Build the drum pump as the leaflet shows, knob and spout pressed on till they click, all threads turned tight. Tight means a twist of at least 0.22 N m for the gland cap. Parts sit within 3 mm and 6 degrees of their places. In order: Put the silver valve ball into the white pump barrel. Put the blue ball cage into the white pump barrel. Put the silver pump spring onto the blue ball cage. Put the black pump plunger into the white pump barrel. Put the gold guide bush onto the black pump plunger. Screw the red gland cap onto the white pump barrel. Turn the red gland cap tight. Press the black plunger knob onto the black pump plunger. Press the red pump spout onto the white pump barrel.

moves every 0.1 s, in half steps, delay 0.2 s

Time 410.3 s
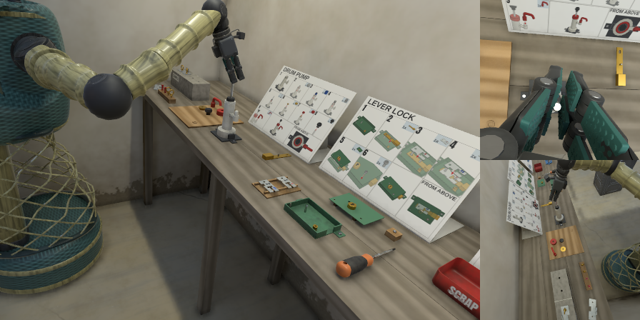C527 R504560544543589514532500405009e424562444

R499508503
R498510501
R498510501
R500510500
R500508500
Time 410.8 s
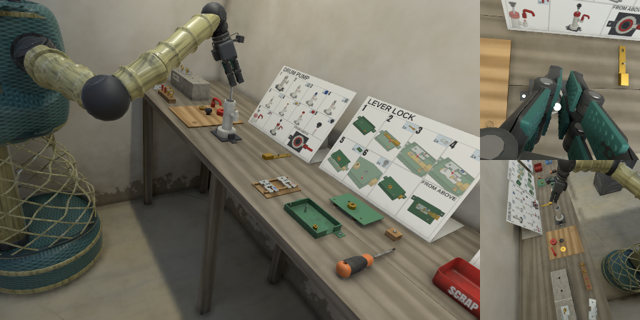C527 R504563544543589514532500405009e424563443

R498508501
R499508503499500498500
R499506503
R498502501
R498500501500500500540
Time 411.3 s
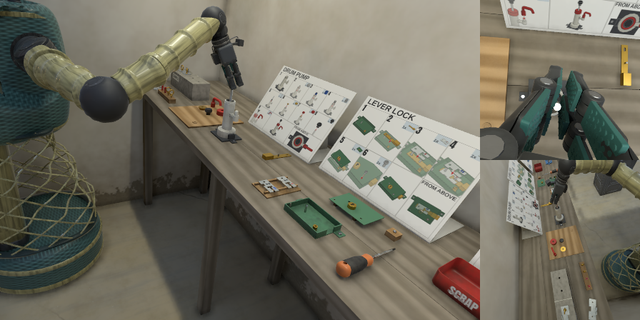C527 R504566544543589514532500405009e423564442

R498498501500500500540
R498498501500500500540
R498498501500500500535
hold
hold
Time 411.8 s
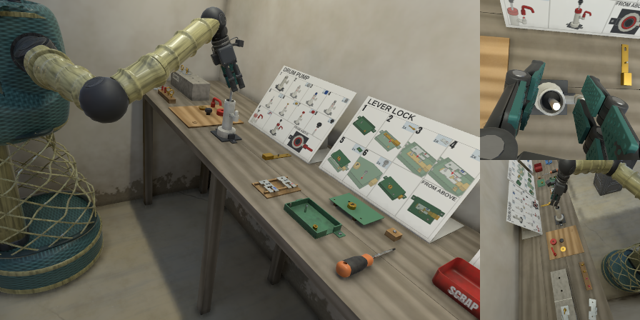C527 R504567544543589514532500405055e423564442

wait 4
R500500500
hold
R500498500
hold
hold
R497486503
R494470508
